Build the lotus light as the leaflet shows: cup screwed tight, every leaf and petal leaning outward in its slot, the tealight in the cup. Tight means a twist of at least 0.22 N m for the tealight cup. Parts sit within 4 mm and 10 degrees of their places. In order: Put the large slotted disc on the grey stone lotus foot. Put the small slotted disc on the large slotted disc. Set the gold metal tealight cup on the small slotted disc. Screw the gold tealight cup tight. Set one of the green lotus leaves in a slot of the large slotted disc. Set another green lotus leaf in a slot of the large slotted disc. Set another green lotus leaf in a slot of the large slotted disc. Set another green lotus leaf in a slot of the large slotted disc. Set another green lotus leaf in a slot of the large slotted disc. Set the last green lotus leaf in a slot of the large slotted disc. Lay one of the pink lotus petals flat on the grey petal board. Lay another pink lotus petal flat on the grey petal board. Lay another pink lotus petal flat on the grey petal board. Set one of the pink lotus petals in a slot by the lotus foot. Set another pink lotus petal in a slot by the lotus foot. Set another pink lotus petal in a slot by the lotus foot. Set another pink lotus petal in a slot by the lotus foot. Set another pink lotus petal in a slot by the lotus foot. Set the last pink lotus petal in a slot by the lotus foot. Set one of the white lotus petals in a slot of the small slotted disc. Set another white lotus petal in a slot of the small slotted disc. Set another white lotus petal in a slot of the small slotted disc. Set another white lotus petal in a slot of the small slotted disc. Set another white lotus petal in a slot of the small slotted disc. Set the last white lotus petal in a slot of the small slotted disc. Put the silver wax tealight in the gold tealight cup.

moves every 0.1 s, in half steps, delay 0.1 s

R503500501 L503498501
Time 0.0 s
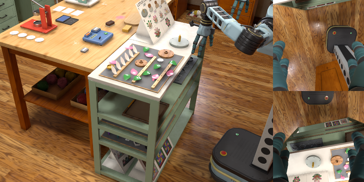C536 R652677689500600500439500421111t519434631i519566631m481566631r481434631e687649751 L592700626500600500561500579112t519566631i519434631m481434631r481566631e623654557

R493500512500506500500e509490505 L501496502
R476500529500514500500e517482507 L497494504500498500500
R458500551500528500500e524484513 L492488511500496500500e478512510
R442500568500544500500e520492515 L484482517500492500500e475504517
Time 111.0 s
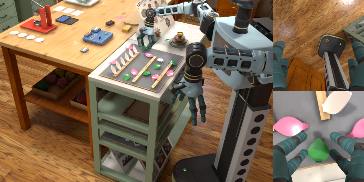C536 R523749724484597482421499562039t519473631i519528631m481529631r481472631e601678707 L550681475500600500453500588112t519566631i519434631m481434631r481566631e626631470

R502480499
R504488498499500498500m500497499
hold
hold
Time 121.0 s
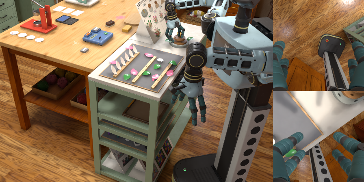C536 R568731713522598500580482558051t519466631i519534631m481534631r481466631e630662700 L550681475500600500453500588112t519566631i519434631m481434631r481566631e626631470

R456498435475414525500
R456500435477414526500
R456500432483414528500e506522499
R454500431485414529500e501526502
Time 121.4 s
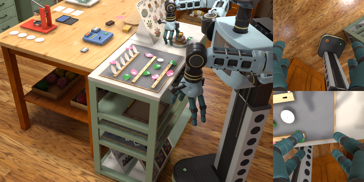C536 R561731703509599495544500590051t519466631i519534631m481534631r481466631e631665700 L550681475500600500453500588112t519566631i519434631m481434631r481566631e626631470

R453498429488416530500e499528503
R452498428490416529500
R451500426492418530500
R449500425494420529500
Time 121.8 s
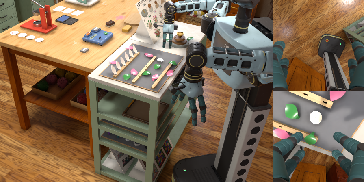C536 R552731691497600491498509600051t519466631i519534631m481534631r481466631e630669701 L550681475500600500453500588112t519566631i519434631m481434631r481566631e626631470

R447504421497424530500e472518511
R447508421500428529500e465520515
R449520425501436526500
R455530433502446523500
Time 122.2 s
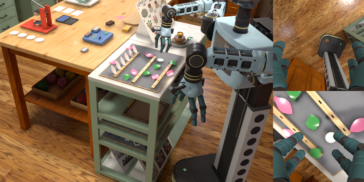C536 R543732679486598487457506590051t519466631i519534631m481534631r481466631e625672703 L550681475500600500453500588112t519566631i519434631m481434631r481566631e626631470

R462544443501464515500
R472554456501480511500
R482556471
R492550484499496503500
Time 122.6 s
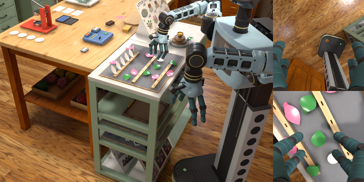C536 R537740671482597485442501582051t519466631i519534631m481534631r481466631e618672706 L550681475500600500453500588112t519566631i519434631m481434631r481566631e626631470

R499534494
hold
hold
hold
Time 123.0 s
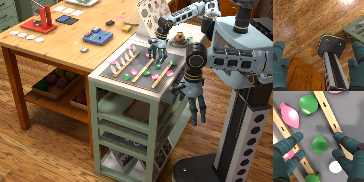C536 R537744670481597485442502581051t519466631i519534631m481534631r481466631e616672706 L550681475500600500453500588112t519566631i519434631m481434631r481566631e626631469

hold
R501514502501502502500
R499526503500502504500e499506503
R499536503501502506500e497506504
R501538502e495506503
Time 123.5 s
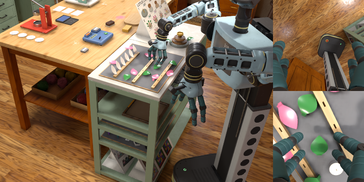C536 R536748670480597485442501582051t519466631i519534631m481534631r481466631e615672706 L550681475500600500453500588112t519566631i519434631m481434631r481566631e626631470

R503534501e490502503
R503532501501502502500e488500503
R503526501e488500503
R502522499e490500503
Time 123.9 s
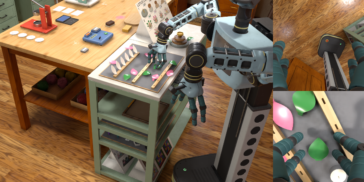C536 R536753670478597486443500582051t519466631i519534631m481534631r481466631e614672706 L550681475500600500453500588112t519566631i519434631m481434631r481566631e626631470

R503514501e494500501
Re496500502
hold
Rt500505500i500495500m500495500r500505500
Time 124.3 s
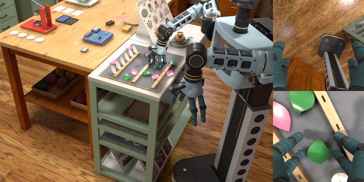C536 R536755670478597486443499582051t519466631i519534631m481534631r481466631e613672707 L550681475500600500453500588112t519566631i519434631m481434631r481566631e626631470

hold
Rt500505500i500495500
Rm500497500r500503500
Rt500506499i500491499m500491499r500509499
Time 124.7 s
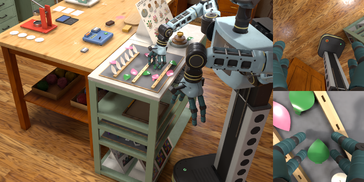C536 R536755670478597486443499582041t519471631i519529631m481529631r481470631e613672707 L550681475500600500453500588112t519566631i519434631m481434631r481566631e626631470

Rt500503499i500496499m500497499r500503499
Rt500500499i500500499m500499500r500501500
Rt500498500i500503500
hold
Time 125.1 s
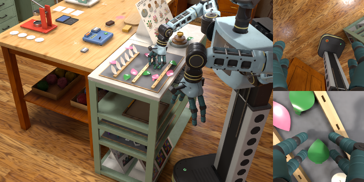C536 R536755670478597486443499582037t519473630i519526630m481529631r481471631e613672707 L550681475500600500453500588112t519566631i519434631m481434631r481566631e626631470

Rr500502500
Rm500498500
R502496499
R502492499500498500500r500502500
R502486499m500497500
R503478501r500503500
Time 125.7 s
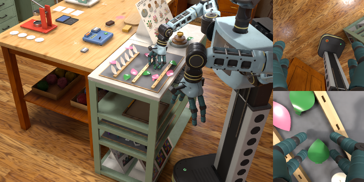C536 R536754670478597486443499582038t519472631i519527631m481529631r481471631e613672707 L550681475500600500453500588112t519566631i519434631m481434631r481566631e626631470

R503472501
R503466501
R502466499
R502468499e513506498
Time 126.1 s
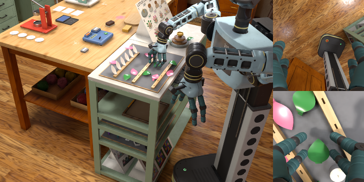C536 R537750671478597486443499582038t519472631i519527631m481529631r481471631e615672706 L550681475500600500453500588112t519566631i519434631m481434631r481566631e626631470

R502476499m500497499
Rr500503499
R502492499m500496499
Rr500504499
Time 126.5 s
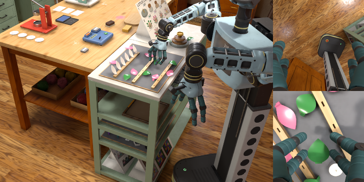C536 R537747670479597486443499582038t519472631i519527631m481528631r481472631e617672706 L550681475500600500453500588112t519566631i519434631m481434631r481566631e626631470

hold
hold
R505472506
R510444515499502498500
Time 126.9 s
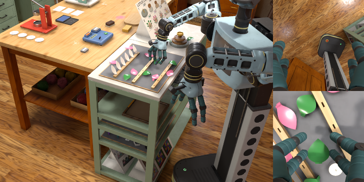C536 R536746670479597486443499582038t519472631i519527631m481528631r481472631e617672706 L550681475500600500453500588112t519566631i519434631m481434631r481566631e626631470

R516416530500510496500
R523402542503522492500e544502490
R533408564506536488500
R542426584509548487500
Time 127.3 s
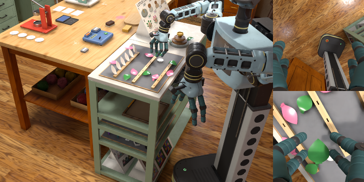C536 R539731676480597488451500587038t519472631i519527631m481528631r481472631e624672704 L550681475500600500453500588112t519566631i519434631m481434631r481566631e626631470

R549452598511558486500r500505499
R552474604513564485500m500495499
R553488606514568487500e538484482
R552496604516572488500e532488484
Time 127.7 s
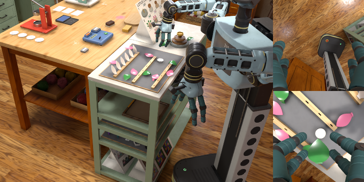C536 R547726693486599500482498598038t519472631i519527631m481528631r481472631e631670701 L550681475500600500453500588112t519566631i519434631m481434631r481566631e626631470

R551498602517574490500
R550500600521574492500m500495500
R549500598522576494500r500505500
R548500597523576498500e519484489
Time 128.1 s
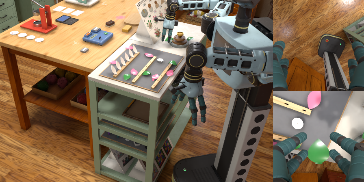C536 R555725709493599513521488597038t519472631i519527631m481528631r481472631e635667698 L550681475500600500453500588112t519566631i519434631m481434631r481566631e626631469

R548500595525576501500e517490490
R547500593529576504500m500495499e514492491
R548500595529576506500r500505499e510490493
R548500592530574508500e506494495
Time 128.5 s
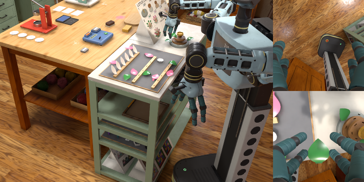C536 R563725724501596528559477577038t519472631i519527631m481528632r481472632e638666697 L550681475500600500453500588112t519566631i519434631m481434631r481566631e626631470

R549500594530574512500
R548502595534572515500
R548502597535570517500
R548502597535568519500m500495498r500505498e504506498
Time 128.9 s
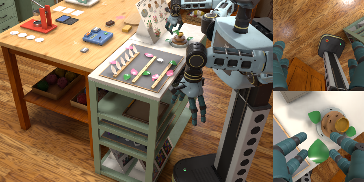C536 R571726739508590542586472544038t519472631i519527631m481528632r481472632e639665696 L550681475500600500453500588112t519566631i519434631m481434631r481566631e626631470

R549500598535566521500e504512498
R550500600536564525500e504518498
R552502604536560525500e503524501
R554504607537558527500
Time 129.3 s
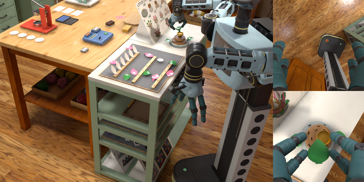C536 R578726756515583554598479506038t519472631i519527631m481528631r481472631e639668696 L550681475500600500453500588112t519566631i519434631m481434631r481566631e626632470

R555514607536552525500
R554530603534546524500e492518506
R545548589528538522500e481500511
R537564573524528517500m500494499e472486516
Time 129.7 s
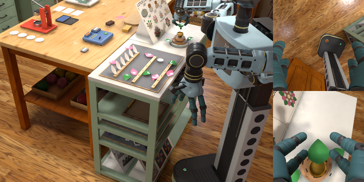C536 R587730772521575563597493476038t519472631i519527631m481528631r481472631e638671697 L550681475500600500453500588112t519566631i519434631m481434631r481566631e626631469

R529572555517518512500e461478521
R523574538m500494500r500505500e461488521
R516568524
R510556511r500506500
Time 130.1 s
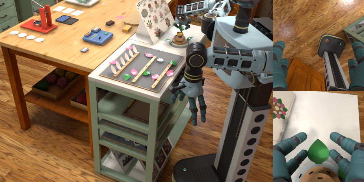C536 R591741780522571566595500468038t519472631i519527631m481528631r481472631e632669700 L550681475500600500453500588112t519566631i519434631m481434631r481566631e626631469

R504538503
hold
hold
Rr500506499
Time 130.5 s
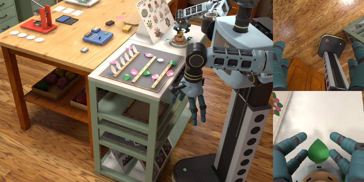C536 R591746781522571567595500468038t519472631i519527631m481528632r481472632e630670701 L550681475500600500453500588112t519566631i519434631m481434631r481566631e626631469

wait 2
R500498491496500502500m500494498
R499498483495500503500
R499502483r500506498
R499508489
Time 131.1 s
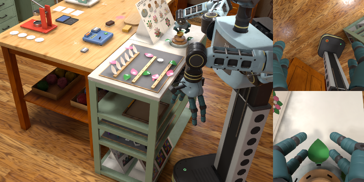C536 R591746779521573565595500468038t519472631i519527631m481528631r481472631e631669701 L550681475500600500453500588112t519566631i519434631m481434631r481566631e626630469

R500512496
R501512497
R501512497
R501510497
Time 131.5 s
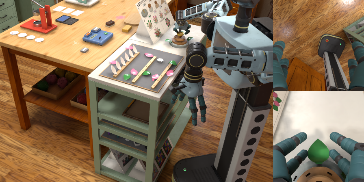C536 R591748778521573565595501468038t519472631i519527631m481528631r481472631e631670701 L550681475500600500453500588112t519566631i519434631m481434631r481566631e626630469

R501508497m500494499
hold
hold
Rr500507499
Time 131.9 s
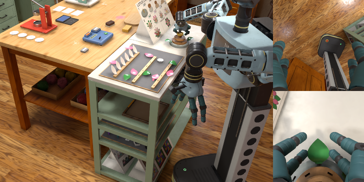C536 R590749778521573565595501468038t519472631i519527631m481528631r481472631e630670701 L550681475500600500453500588112t519566631i519434631m481434631r481566631e626630469

hold
R502498499
R502500499
R502504499
R502508499
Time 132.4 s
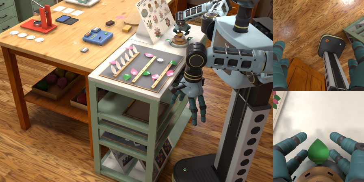C536 R590749778521573565595501468038t519472631i519527631m481528631r481472631e630670701 L550681475500600500453500588112t519566631i519434631m481434631r481566631e626630469

R502510499
R502508499m500495500
hold
Rt500495500i500505500m500500501r500502500
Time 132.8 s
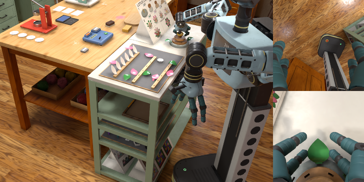C536 R590751778521573565595501468038t519472631i519527631m481528631r481472631e630671701 L550681475500600500453500588112t519566631i519434631m481434631r481566631e626630469

Rm500501500r500501500
Rm500501500
Rm500502499r500500499
R502500499
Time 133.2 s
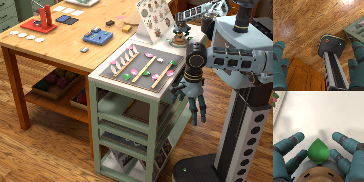C536 R590751778521573565595501468047t519468631i519532631m481530631r481471631e630671702 L550681475500600500453500588112t519566631i519434631m481434631r481566631e626630469

Rm500502500r500499500
Rm500502500r500498500
Rr500497500
Rr500497500
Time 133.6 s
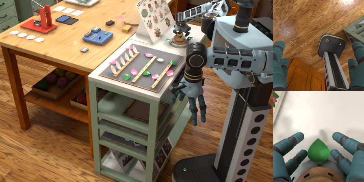C536 R590751778521573565595501468048t519468631i519532631m481532631r481469631e630671701 L550681475500600500453500588112t519566631i519434631m481434631r481566631e626630469

Rm500501500
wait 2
R501470497
R497442493499500498500i500501500m500501500r500499500e516482492
R486412476496496495500e524466486
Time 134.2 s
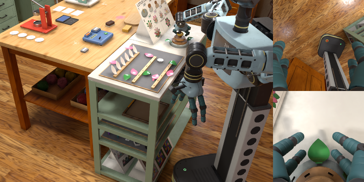C536 R590748778521573565595500468048t519468631i519532631m481532631r481468631e631669701 L550681475500600500453500588112t519566631i519434631m481434631r481566631e626630469

R471402454493490490500t500499500e524458484
R452414428486478485500e513458489
R435436407481468478500e499458494
R428464395475460472500e486468502
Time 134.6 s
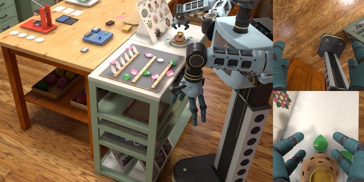C536 R584734768520576562597492478049t519467631i519533631m481533631r481467631e633663699 L550681475500600500453500588112t519566631i519434631m481434631r481566631e626631470

R425484390475456470500e475476508
R424494388472452469500e472486511
R426498391471448467500
R427498393469446468500
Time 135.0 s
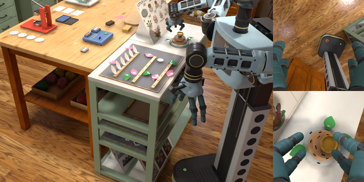C536 R571732751518581556597475505049t519467631i519533631m481533631r481467631e629660700 L550681475500600500453500588112t519566631i519434631m481434631r481566631e626631470

R430498396469442468500
R430500396468440471500
R431500398468438471500e457506516
R433500401469436473500
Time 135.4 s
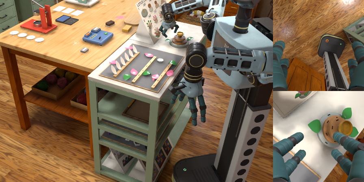C536 R559732735516587548584463540049t519467631i519533631m481533631r481467631e623659703 L550681475500600500453500588112t519566631i519434631m481434631r481566631e626631470

R434500403468434475500
R436500402469434477500
R436498402469432477500
R436498402470430479500
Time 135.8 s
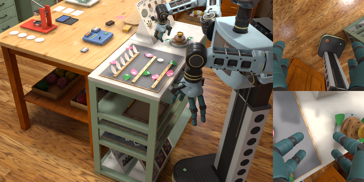C536 R548732719512592538557462573049t519467631i519533631m481533631r481467631e615660705 L550681475500600500453500588112t519566631i519434631m481434631r481566631e626631470

R436500404471430481500e439524511
R436500404472428483500e438528510
R435500407473428486500
R435498405472428489500
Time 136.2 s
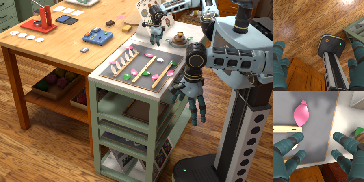C536 R537732704509596528520471594049t519467631i519533631m481533631r481467631e605664707 L550681475500600500453500588112t519566631i519434631m481434631r481566631e626631470

R436498404473428491500
R436498404474428492500
R436498402475428494500
R434498403476430496500
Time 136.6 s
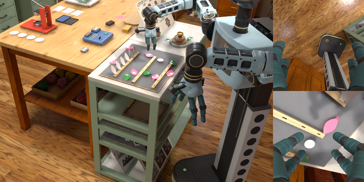C536 R526732688506598517480485597049t519467631i519533631m481533631r481467631e594667707 L550681475500600500453500588112t519566631i519434631m481434631r481566631e626631470

R433498401477430498500
R432500400479432499500
R430500396480432501500
R429500394481434502500
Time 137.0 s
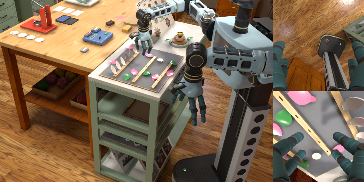C536 R515732672503600507445496583049t519467631i519533631m481533631r481467631e580672704 L550681475500600500453500588112t519566631i519434631m481434631r481566631e626631469

R427498393480436505500
R426502391483440506500
R429506392484446508500
R434516399486452509500
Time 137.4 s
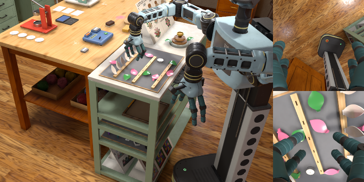C536 R502733655501600497420502559049t519467631i519533631m481533631r481467631e566677698 L550681475500600500453500588112t519566631i519434631m481434631r481566631e626631469

R442528410488462508500e435520451
R453544429492474506500
R464556448495484504500
R478558468
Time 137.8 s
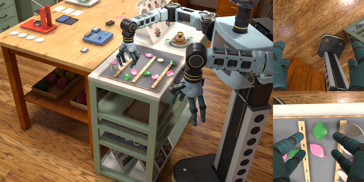C536 R493738642499600492410503544049t519467631i519533631m481533631r481467631e557680690 L550681475500600500453500588112t519566631i519434631m481434631r481566631e626631469

R490554485
R498536496
hold
R503506501
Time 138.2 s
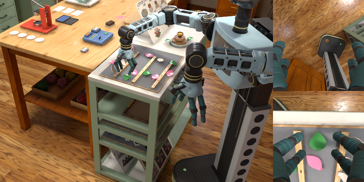C536 R492745639498600492409502542049t519467631i519533631m481533631r481467631e555682688 L550681475500600500453500588112t519566631i519434631m481434631r481566631e626631469

R503502501
hold
hold
hold
R504514500502500504500t500499500i500501500m500502500r500499500
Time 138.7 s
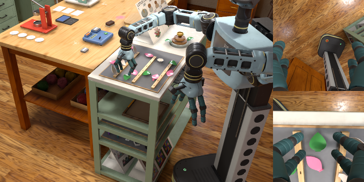C536 R492746639498600492410502543049t519467631i519533631m481533631r481467631e555682688 L550681475500600500453500588112t519566631i519434631m481434631r481566631e626631469

R507530501504498505500
R507542501m500501500
R504542500
R503538501
